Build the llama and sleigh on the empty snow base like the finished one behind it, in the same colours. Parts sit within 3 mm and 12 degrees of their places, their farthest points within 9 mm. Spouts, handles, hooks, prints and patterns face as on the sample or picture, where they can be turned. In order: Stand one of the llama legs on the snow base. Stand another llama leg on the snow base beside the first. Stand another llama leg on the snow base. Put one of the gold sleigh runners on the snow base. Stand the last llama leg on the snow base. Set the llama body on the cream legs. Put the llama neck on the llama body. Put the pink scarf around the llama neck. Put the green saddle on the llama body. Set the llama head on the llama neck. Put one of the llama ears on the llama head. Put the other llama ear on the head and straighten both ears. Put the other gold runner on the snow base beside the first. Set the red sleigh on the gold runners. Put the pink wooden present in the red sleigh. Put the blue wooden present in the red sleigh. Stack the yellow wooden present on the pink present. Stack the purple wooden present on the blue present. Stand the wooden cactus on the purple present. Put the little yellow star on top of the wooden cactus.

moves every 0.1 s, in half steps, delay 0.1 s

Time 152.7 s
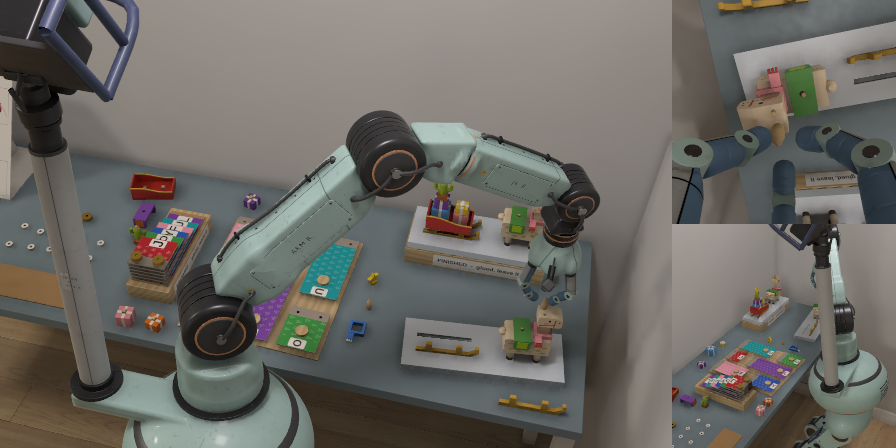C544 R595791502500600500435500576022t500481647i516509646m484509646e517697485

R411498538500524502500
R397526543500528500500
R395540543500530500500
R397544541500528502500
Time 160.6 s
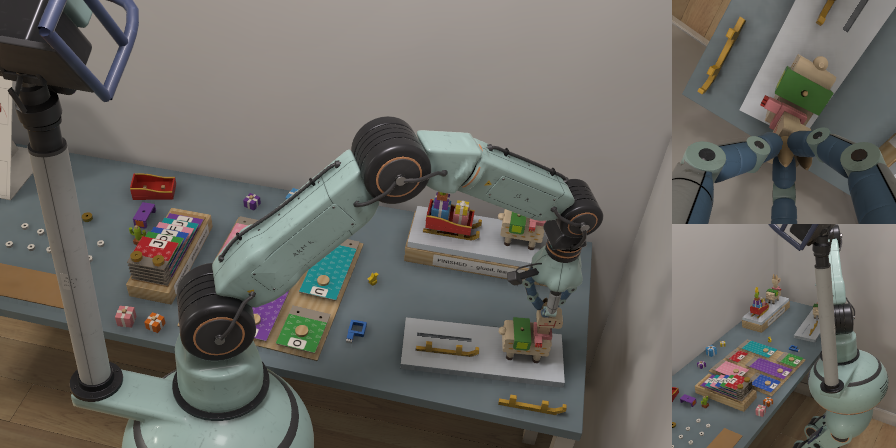C544 R596798497499600500515500599006t500490645i510506646m490506646e519699484

R501506502
R501510502
R500512502
R500516502
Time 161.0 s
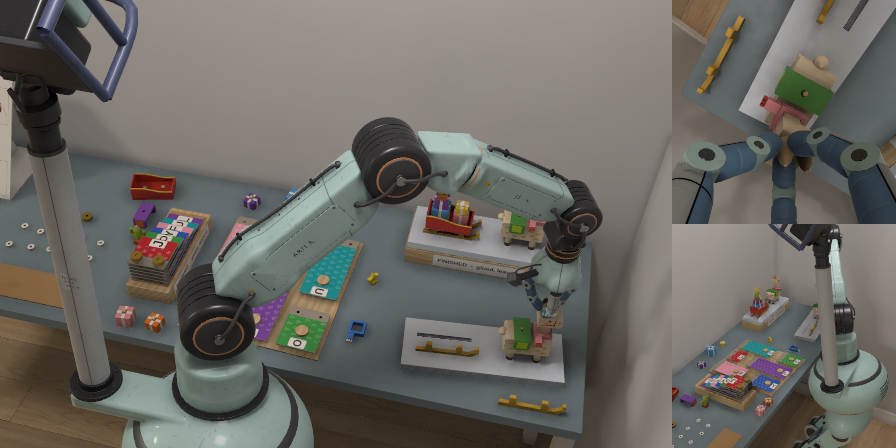C544 R597798497499600500515500599006t500490645i510506645m491505645e520699484

R500520502
R502500500500500500500
hold
hold
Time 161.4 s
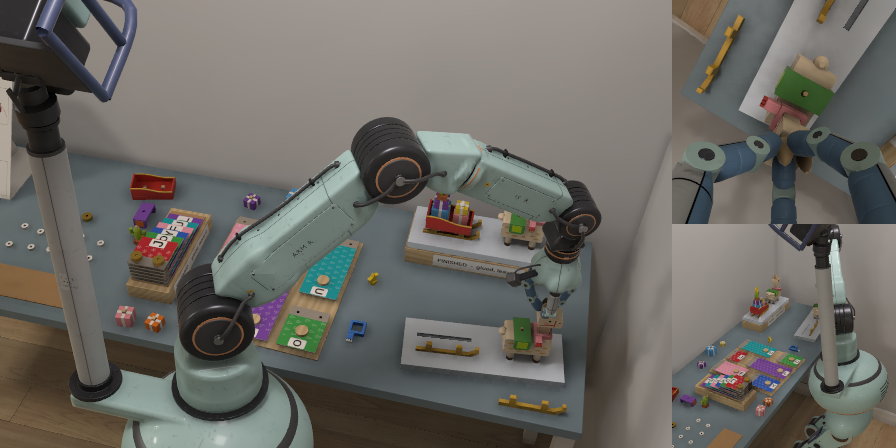C544 R597798497500600500515500599006t500490645i510505645m491505645e519699484

hold
hold
hold
R498500501t500521486i473485479m526485479
Rt500509496i489494494m511494494
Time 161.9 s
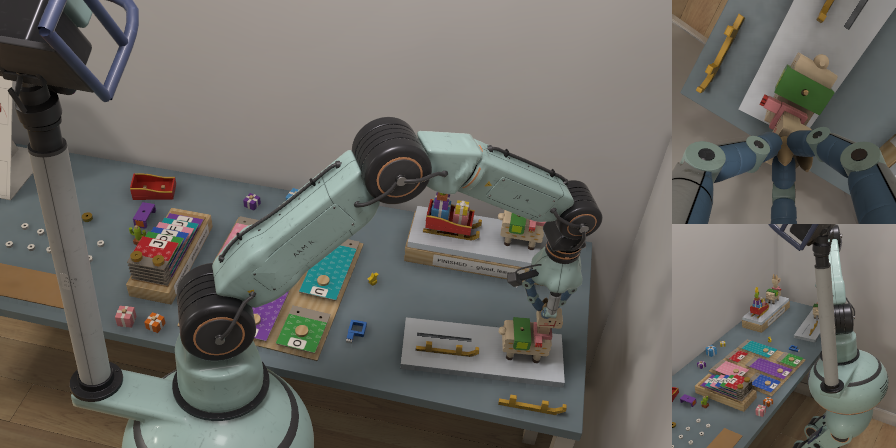C544 R597798497500600500515500599006t500490645i510505645m491505645e519699484

R500500500500500502500t500499500i501500500m499500500
Rt500497500i502501500m498501500
R500502500t500496500i503502500m497502500
hold
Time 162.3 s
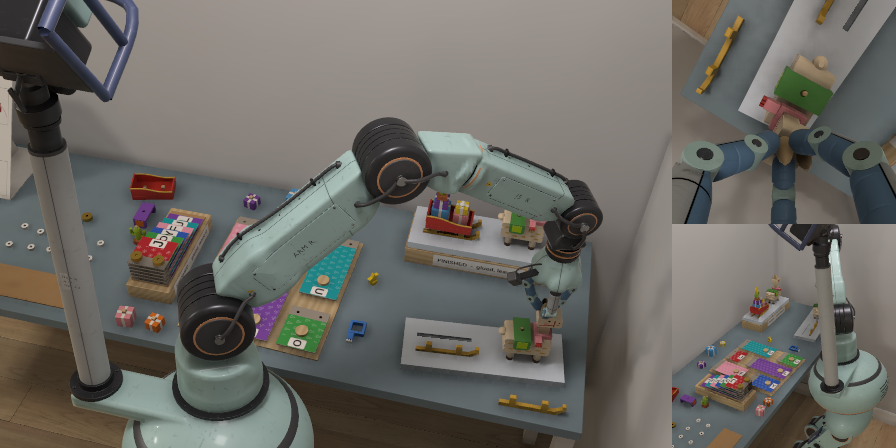C544 R597798497499600500515500599010t500487646i512506646m489506646e520699484

Rt500498500i502501500
Rt500498500m499501500
Rt500498500i502501500m498501500
Rt500498501m498501501
Rt500498501i501501501m498501501
Ri501501501m498501501
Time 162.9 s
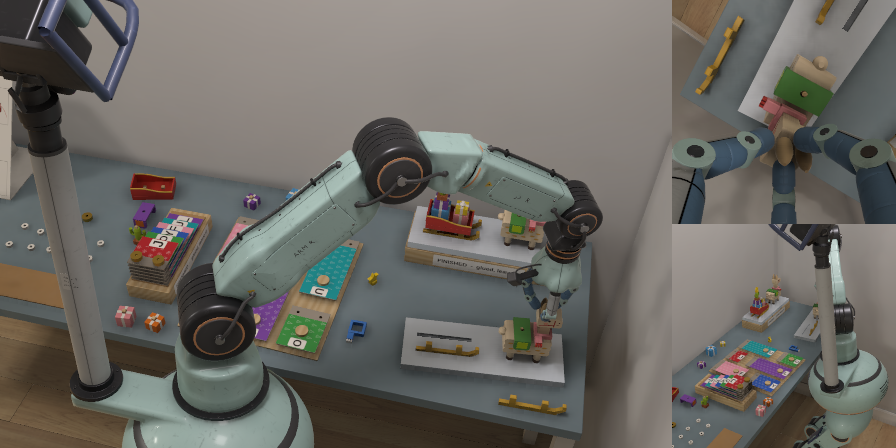C544 R597798497499600500515500599020t500482647i516509647m485509646e520699484

Rt500499500
R500498500
R500484500
R500466500
R502464500499500498500
R504474501
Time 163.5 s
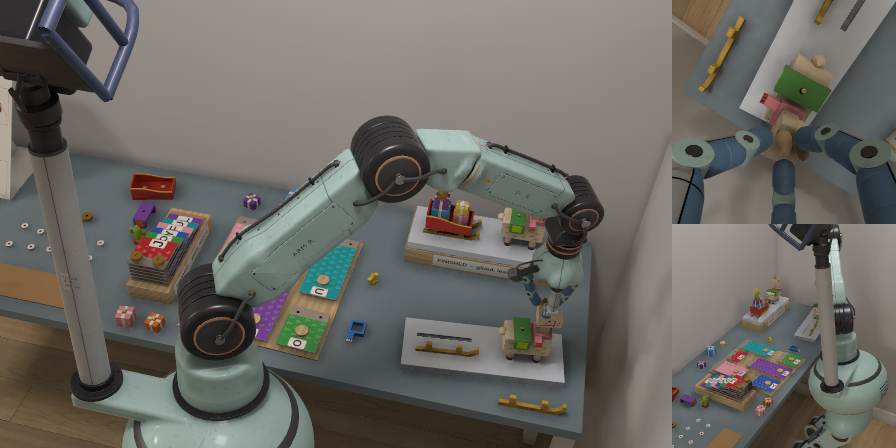C544 R597793497499600500515500599021t500481647i516509647m484509646e518697484

R503486503
hold
R500500500
hold
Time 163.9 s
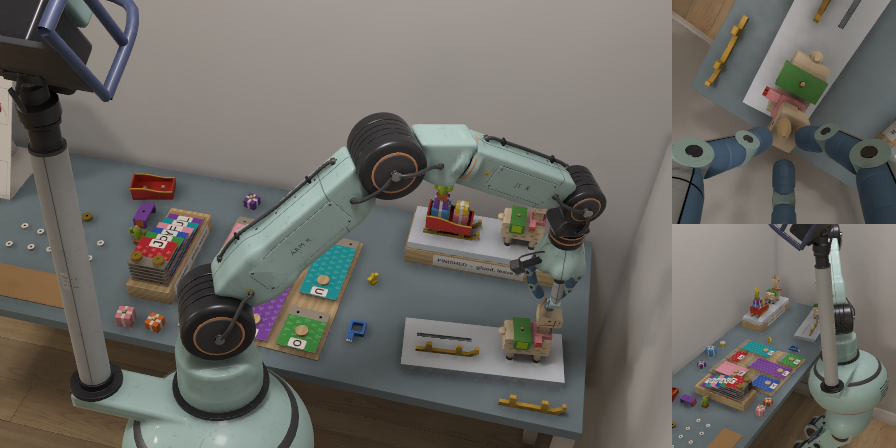C544 R597791498500600500515501599021t500481647i516509647m484509646e518697484

Rt500507500i493497500m507496500
Rt500511500i492495500m508496500
Ri492495500m508495500
hold
hold
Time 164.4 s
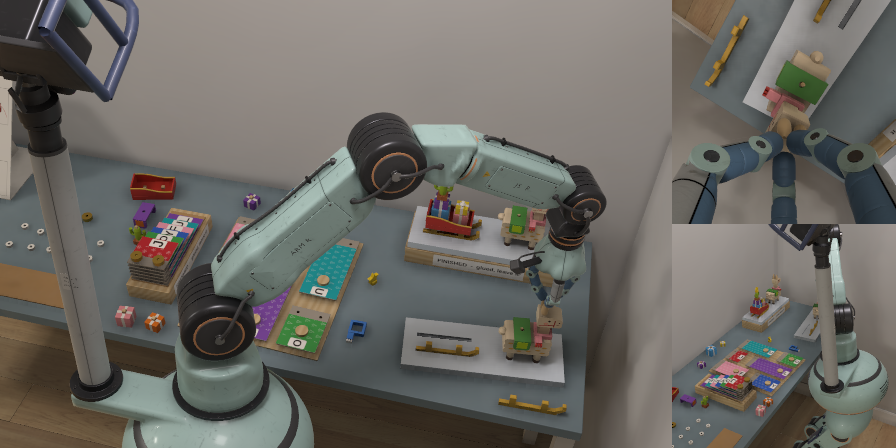C544 R597791498500600500515501599002t500492647i508505647m492505647e518697484

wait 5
Rt500503499i496498498m504498498
R500506500t500511494i485492491m514492491
R500510500t500521487i474485479m526485480
R500512500t500517489i478487483m521488484
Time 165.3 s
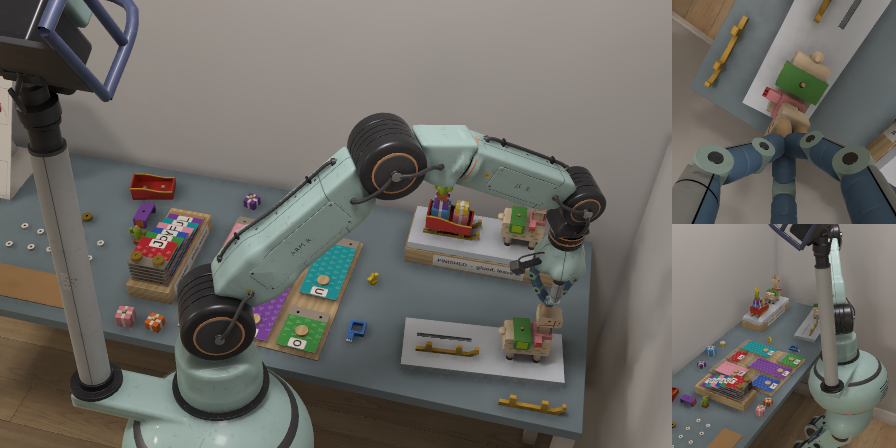C544 R597792498500600500515501599000t500494646i506503646m494503646e518697484

R500510500t500510494i487492491m513493491
R500510500t500504498i494498497m506497497
R500512500
R500514500
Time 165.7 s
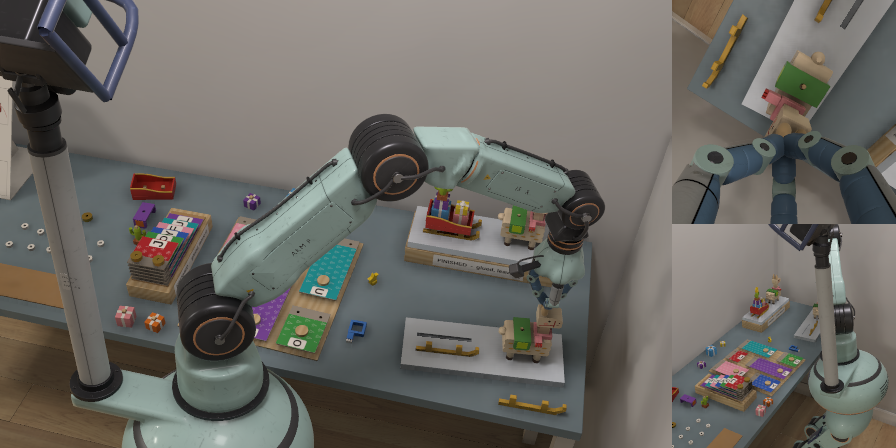C544 R597794498500600500515500599000t500493646i506503646m494504646e518698484

R500514500
R498514500m507496496
R498518500i492495495
R500522500t500507497i491494495m508495495
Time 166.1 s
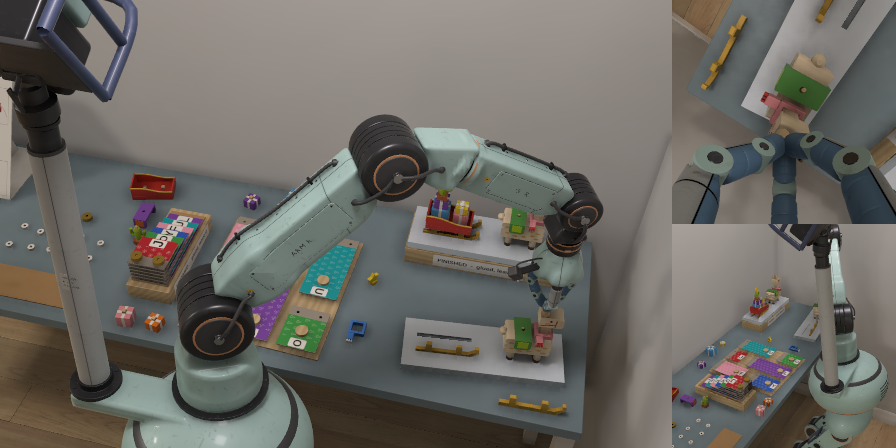C544 R597795497500600499515501599000t500493646i507504647m494504646e519698484

R500520502i489493493m509494494
R501520502t500508496i488493493m510493493
Rt500509496i487492492m511493493
Rt500509495i486491491m512492492
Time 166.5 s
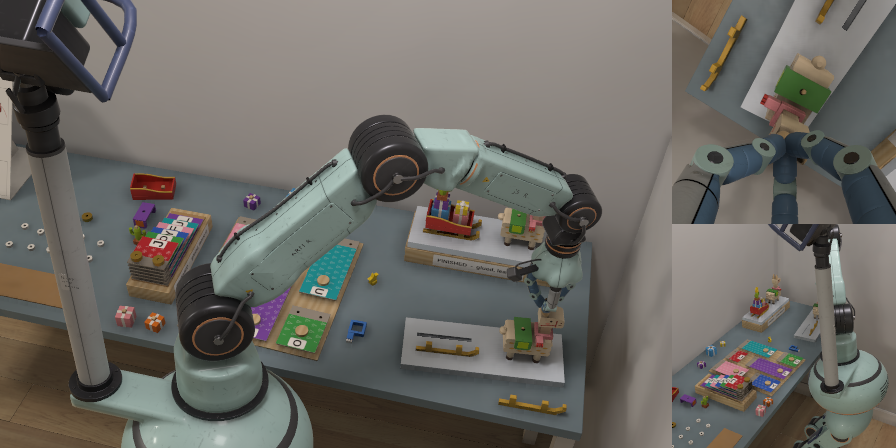C544 R597795497500600499515501599000t500494646i507505647m495504646e519698484

Rt500510494i485491490m513492491
R502510500t500511494i484490489m514491490
R500494500t500512494i483490489m515491490
R500484500t500513493i482489487m515490489
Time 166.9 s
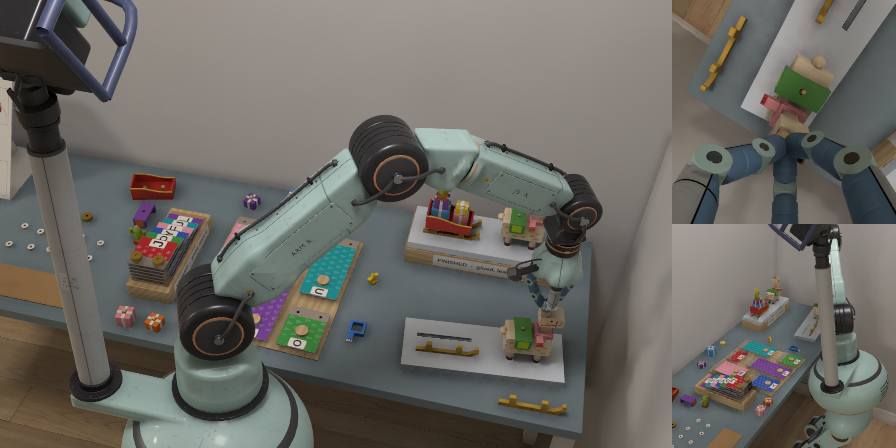C544 R597795497500600499515501599000t500494645i507504647m495504646e518698484

R500486500i481489487m516490488
R500494500t500513492i481491487m518489487
Rt500514491i481490486m519488486
Rt500515491i480490485m520488485
R500494500t500516490i478489484m520487484
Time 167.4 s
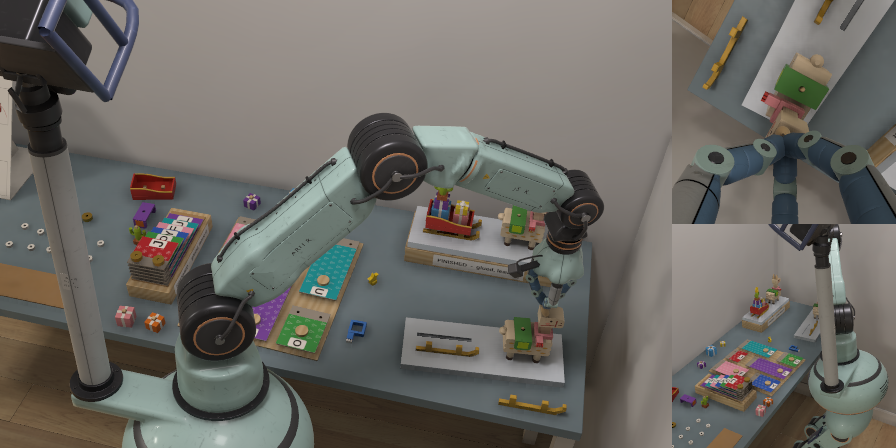C544 R597793497500600500515501599000t500494645i506502646m495504646e518697484

R500484500t500517490i477488483m521487484
R502482500500500498500t500518489i476487482m522486483
R506494499t500516490i478488483m520487484
R506504499t500509494i486493490m513492491
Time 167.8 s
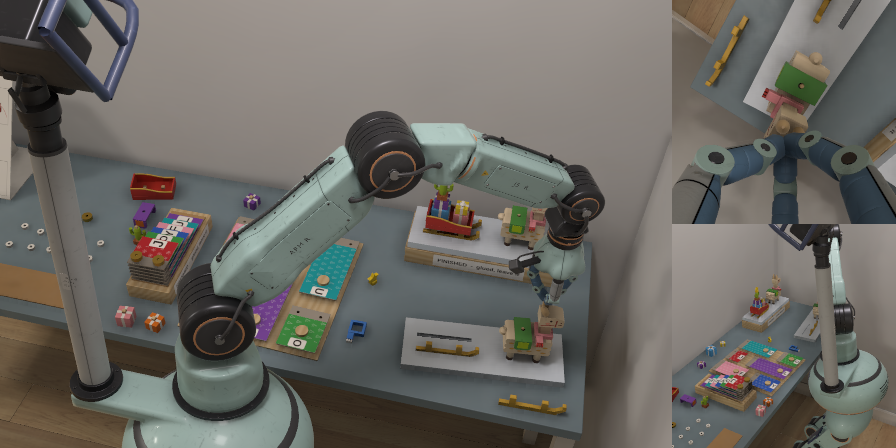C544 R597790498501600500515500599000t500494646i506503646m495504645e517696483

R504504499t500503498i494498496m504497497
R502500500t500500499i497500498m501499499
hold
hold
hold
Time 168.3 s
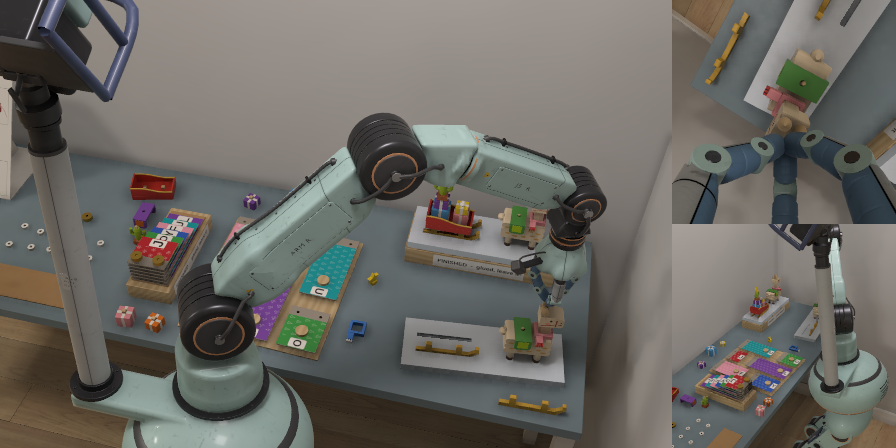C544 R598791498501600500515500599001t500492647i508504647m493505647e518697483

Rt500500501i499501501m501500501
Rt500501501i498500501m502499501
hold
Rt500503498i494498497m505497497
Rt500514491i480490486m520489486
Rt500512493i483492489m516491489
R500502500t500504498i493497496m507497496
R500506500t500501499i496499498m504498498
R500510500m504498498
R500510500m504498498
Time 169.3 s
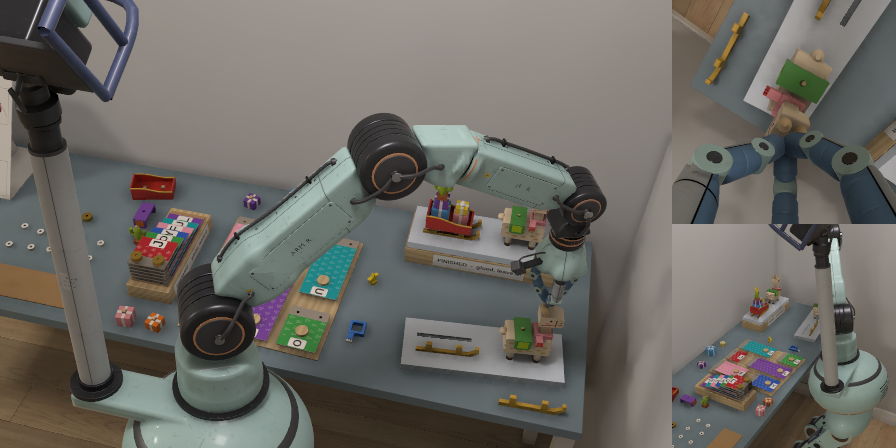C544 R598792498501600500515500599000t500492646i507504647m494504647e518697483

R500510500
R500510500
R500512500t500503499
R500512500
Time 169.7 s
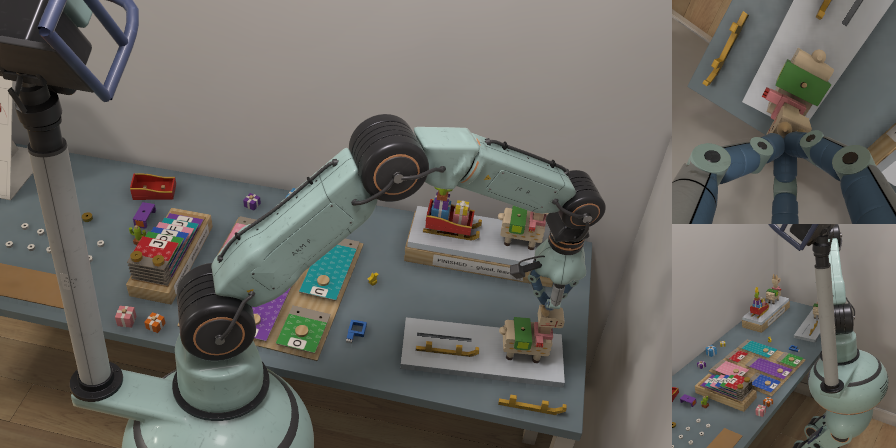C544 R598794498501600500515500599000t500492646i507504647m494504647e519698484

R500512500
R498510500
R498512500t500505498i493496496m507495496
R498514500t500506498
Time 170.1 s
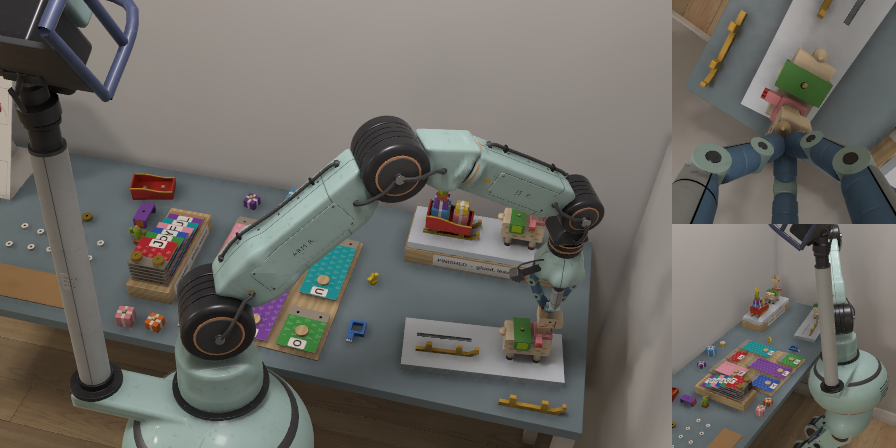C544 R598796498501600500515500599000t500492646i507504647m494505647e519698484

R498514500i492496495m508495495
R498514500t500507497i491495495m509494495
R498512500t500507496i490494494m510494493
Rt500508496i489494494m511493493
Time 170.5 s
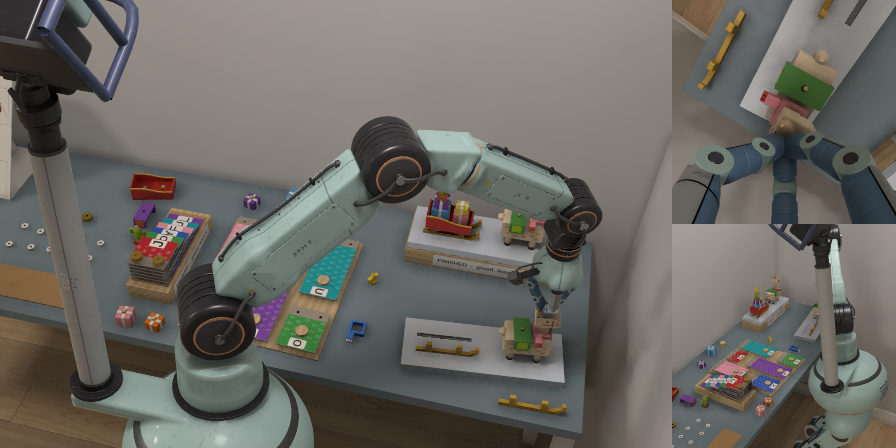C544 R597798497501600500515500599000t500493646i506504646m494504647e519699484

Rt500509495i488493493m513492492
Rt500510495i487492492m514491491
Rt500511494i486491491
Rt500512494i485491491m516490490
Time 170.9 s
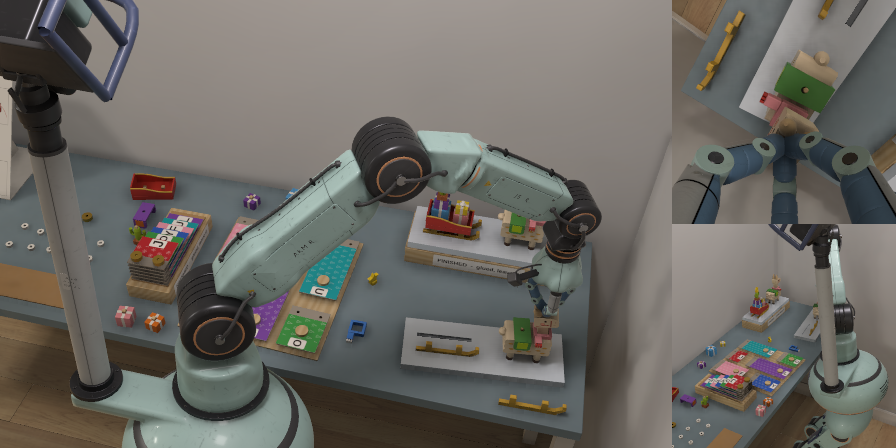C544 R597798497501600500515500599000t500494646i506504646m494504647e520699484

R500498500t500506497i491495496m509494495
R500488500t500502499i496497498m504497497
R500484500
Ri496497497
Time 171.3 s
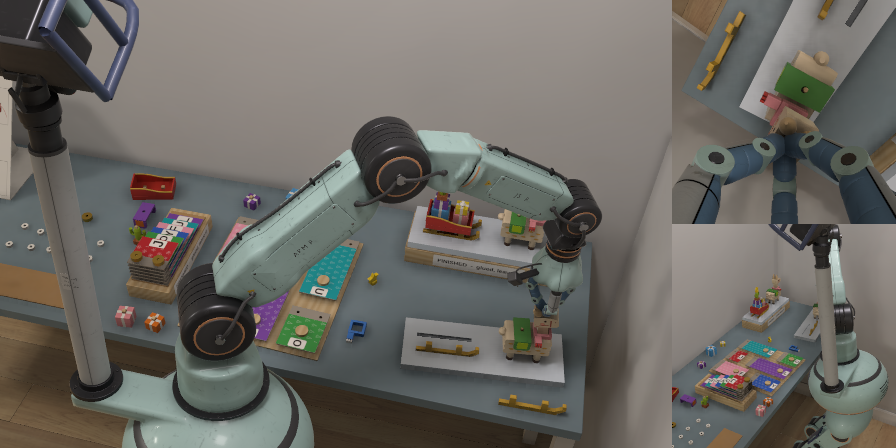C544 R597797497501600500515500599000t500493647i506504647m494504647e519699484

Rt500503498
hold
hold
R500484500
R502470500502500500500
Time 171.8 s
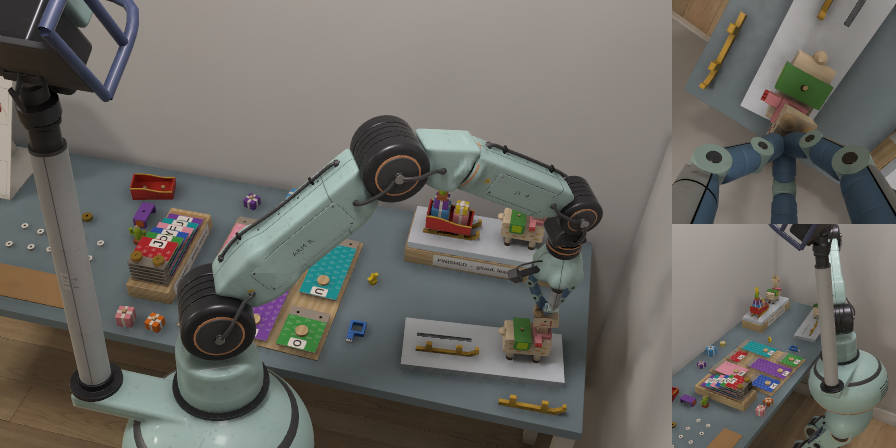C544 R597796497501600500515500599000t500492646i507503647m494504647e519698484

R502474499
R504484499
hold
R502498500500500502500
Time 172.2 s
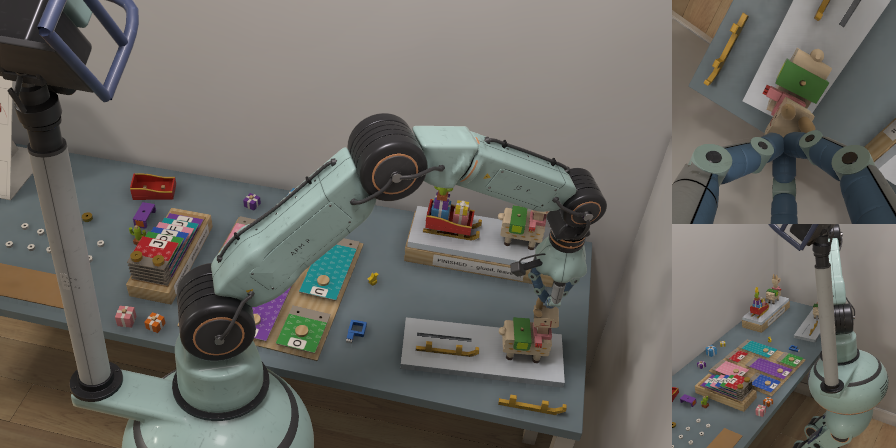C544 R598791497500600501515499599000t500492646i507503647m494504647e518697483

hold
hold
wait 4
R500502500
R500508500
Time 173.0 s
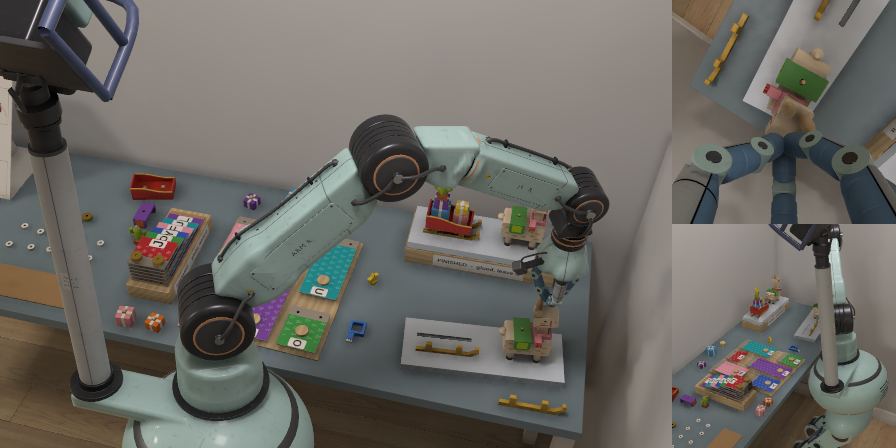C544 R598791497500600500515500599000t500492646i507503647m494504647e518697483

R500512500
R500512500
R498510500
R500510500
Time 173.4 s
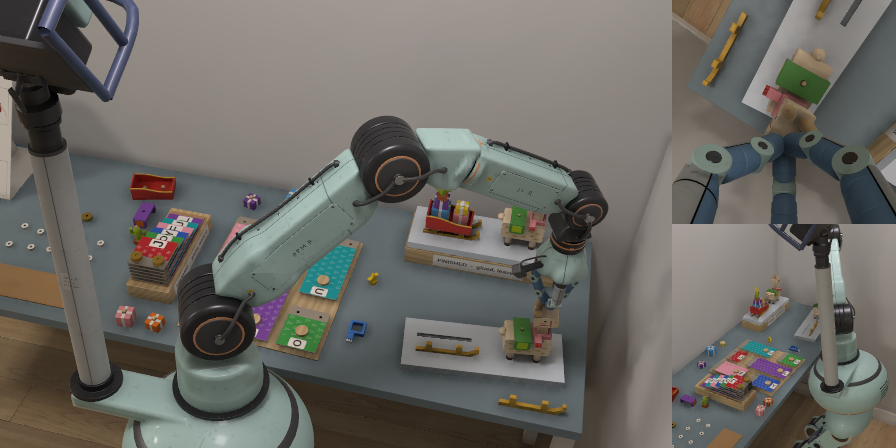C544 R598793497500600500515500599000t500492646i507503647m494504647e519698483

R500510500
R500512500
R500512500
R500512500
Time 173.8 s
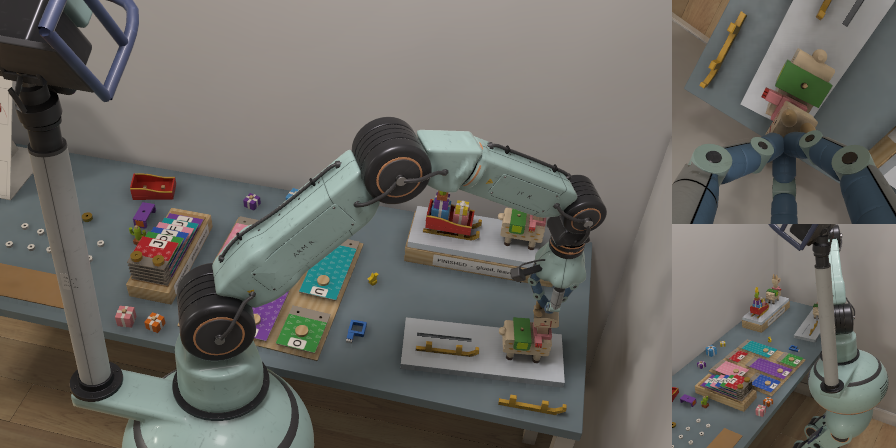C544 R598796497500600500515500599000t500492646i507503647m494504647e519699483

R500510500
R498510500
R498510500
R498512500
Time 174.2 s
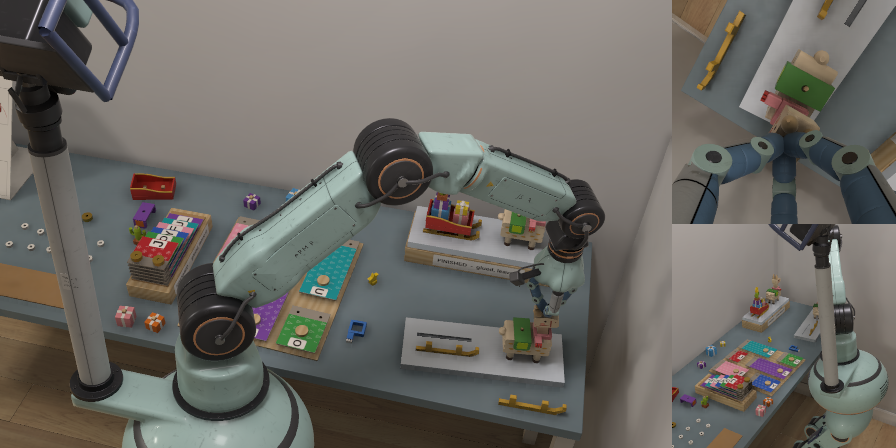C544 R598798497500600500515500599000t500492646i507503647m494504647e520699484

R498512500i496498498
R496514499
hold
R498510500m504497497
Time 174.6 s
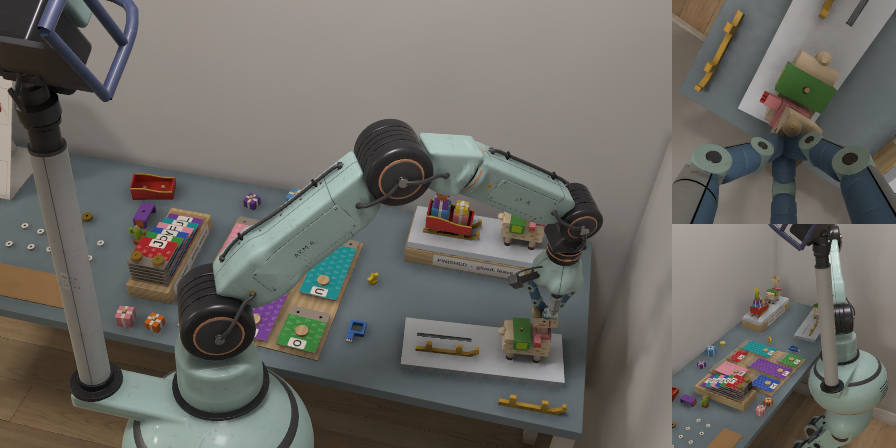C544 R598799497500600501515499599000t500492646i505503646m493503646e520700484

Rm504497498
Ri498498498
Rt500503498m504497498
R498502500
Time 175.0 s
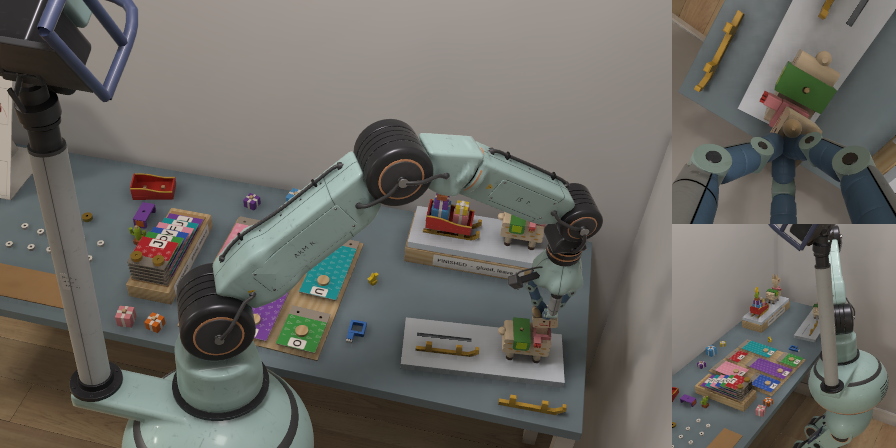C544 R598800497500600501515499599000t500492646i506503646m493503646e520700484

R500490500m503497498
R500484500
hold
Rt500503499
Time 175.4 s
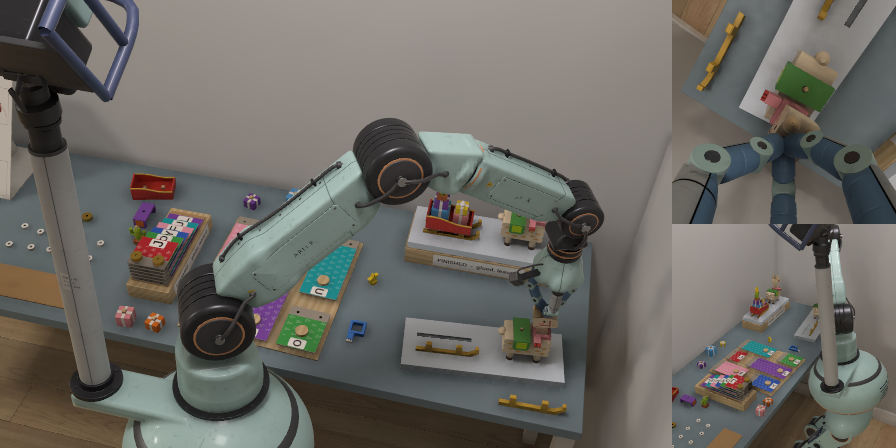C544 R597797497500600500515500599000t500492646i507503646m493503646e520699484

Rt500502501i500499501m501499501
hold
R500492500t500499500i502500500m499499500
R500478500t500503497i497497497m504496496
R500468500t500504497i496497497m505496496
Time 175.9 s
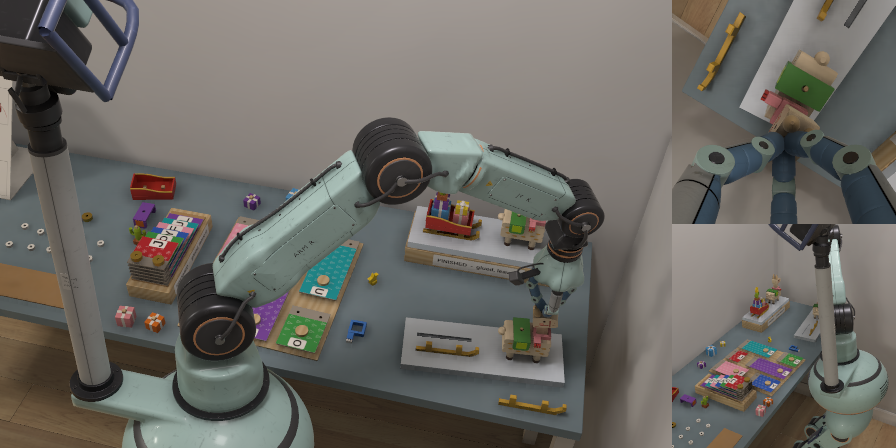C544 R597796497500600500515500599001t500491647i508504647m493504647e519698483

R500466500t500509495i490494494m510493493
R500474500t500504499i496497498m504497498
hold
hold
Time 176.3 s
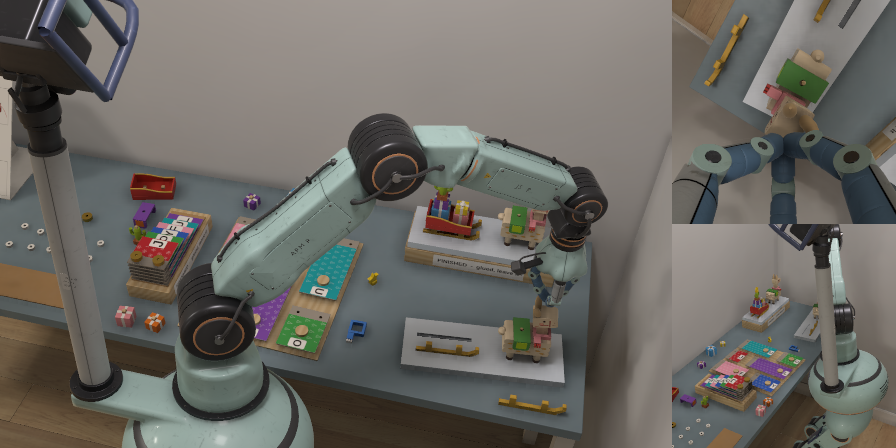C544 R597790497500600500515500599000t500492646i507503646m494503646e518697483

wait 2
Rt500502498i498498498m502498498
Rt500494499i506503500m495502499
Rt500486500i513507501m486507500
Rt500484500i515508501m484508500
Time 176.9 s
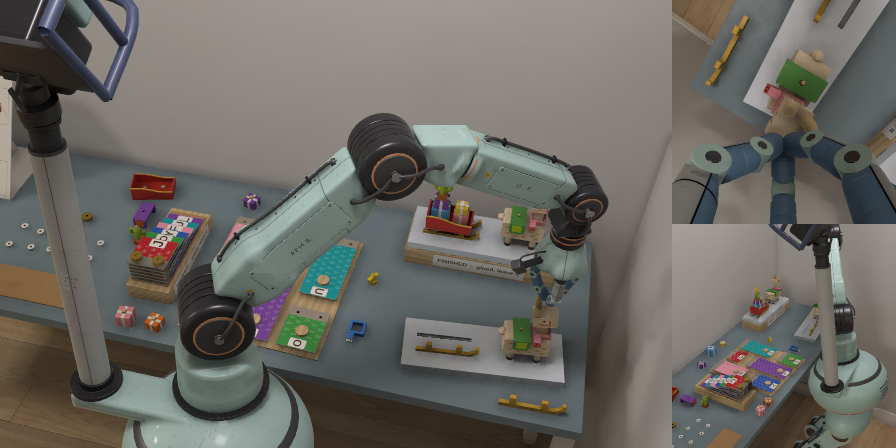C544 R597790497500600500515500599003t500490646i509504646m492504646e518697483

Rm488507501
Ri506504500
Ri502502500
Ri500501500m500501500
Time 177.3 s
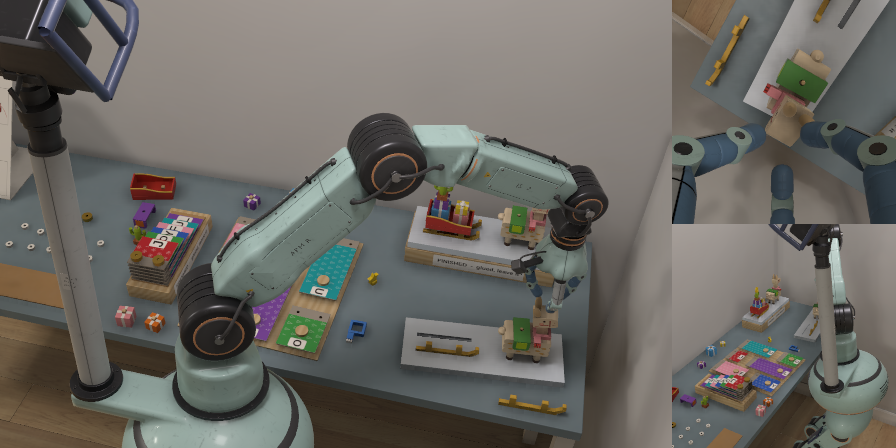C544 R597790497500600500515500599032t500476646i522511647m479511646e518697483

hold
Rt500501500
Ri499500500m501500500
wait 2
R497500503499484496500t500504500i496498500m504498500
R494502507498466493500i496498500
R491502510496454493500t500504500i496498500m504498500
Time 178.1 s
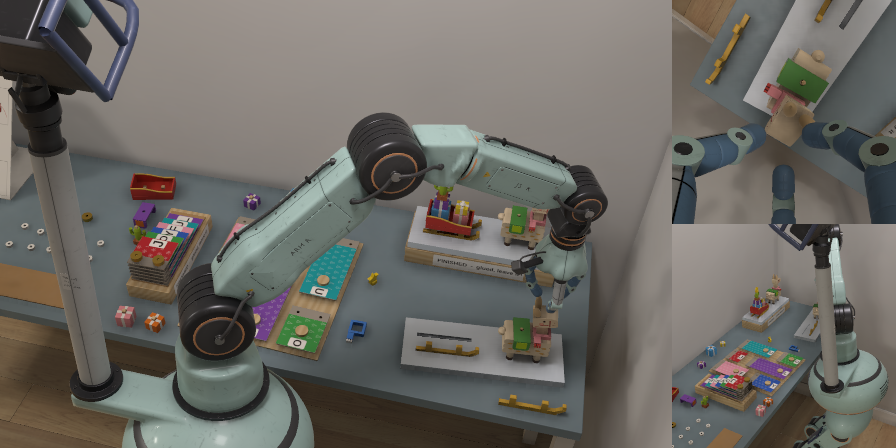C544 R597790498502600500506500600029t500478646i520511647m480511646e516695484

R491502512496450491500t500502499i496498498m504498498
R490502514494448490500t500508497i489494495m511494495
R491504512492446492500t500502500i496498499m503498499
R491504512490446491500t500505498i493496497m507496497
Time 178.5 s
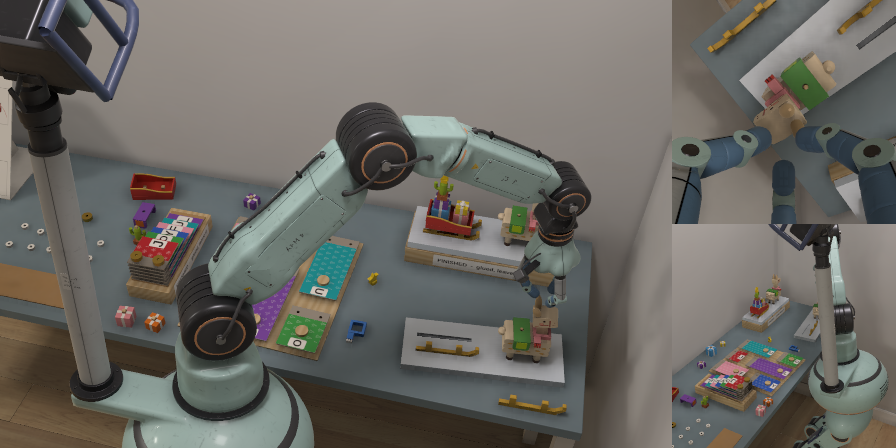C544 R595791500509600498469505595014t500484645i513507644m488507644e512692486

R491504512490448491500t500496502i505503503m495503503
R491500510491454494500
R492500508493464496500
R497502505495478497500
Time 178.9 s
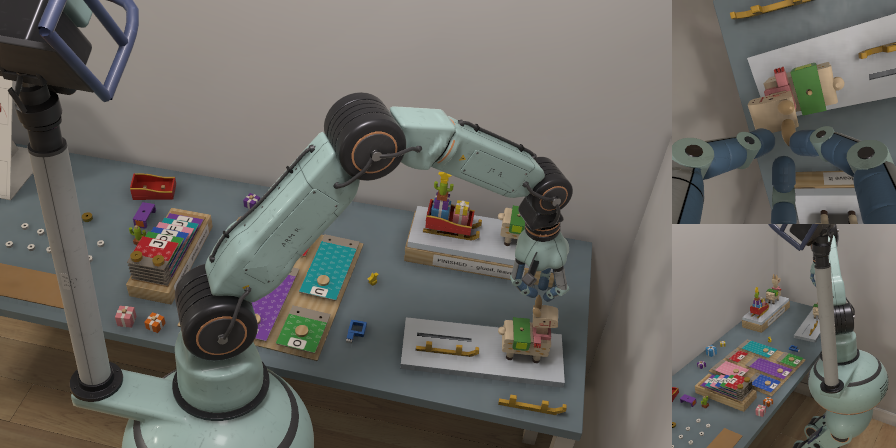C544 R594791502516599495437514576019t500482646i515508646m485508646e509689487

hold
R500500500
hold
R500500500500500502500
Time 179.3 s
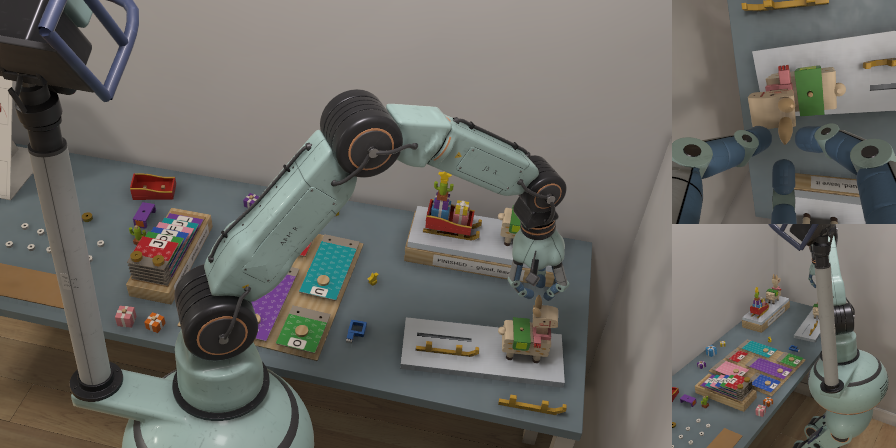C544 R593791503517598495433516572021t500481646i516509646m484509646e508689488

R503504505488502507500
R506508510476504513500
R507510512472504514500
R506512510472504514500
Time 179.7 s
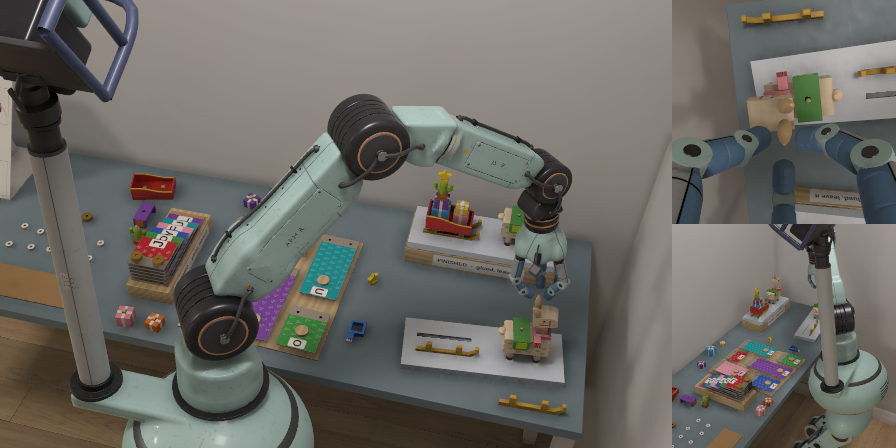C544 R594793504510598480433521571021t500481646i516509647m484509646e513695492

R503516505479502511500
R502522499486502507500
R501526494
R502522492498500501500
